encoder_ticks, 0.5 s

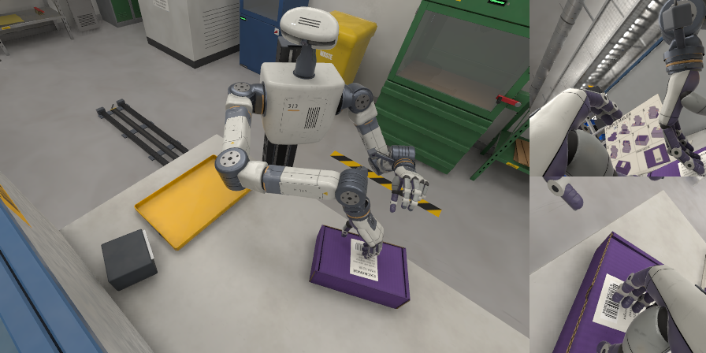R joints 87 11 -72 75 79 -77 6, 599 65 988, -7 -12 -99, 55 82 -14, 52, tips 15 13 124, 21 80 126, 4 80 125, -13 81 121, -28 83 109. L joints 16 33 -2 133 34 -42 15, 554 185 1077, 78 -38 -50, -47 16 -87, 73, tips 15 -3 124, 24 -91 125, 6 -91 125, -10 -40 66, -21 -39 60. Torso joints 622. Base. Camera 925 -302 1663, -65 15 -74, 14 99 8
3035,2172,1232,2902,2943,1171,2117,52,15,13,124,21,80,126,4,80,125,-13,81,121,-28,83,109,2234,2419,2022,3566,2430,1566,2224,73,15,-3,124,24,-91,125,6,-91,125,-10,-40,66,-21,-39,60,622,0,0,2048

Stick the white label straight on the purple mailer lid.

3021,2174,1227,2907,2934,1180,2119,52,15,14,124,21,81,125,4,80,125,-13,81,121,-28,83,110,2234,2419,2022,3564,2430,1567,2224,73,15,-3,124,23,-90,125,6,-91,125,-10,-40,66,-21,-40,59,622,0,0,2048
